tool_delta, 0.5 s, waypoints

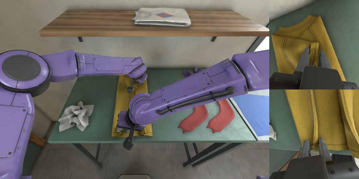R -49 486 211, -37 92 11, 93 38 -1, 24. L 19 474 500, 8 85 52, 86 20 -47, 26. Base. Head 0 48. Camera 513, 0 74 67, 100 0 0

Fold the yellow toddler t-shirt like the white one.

R507505442486489474505 L463495428504502466500 B500500500
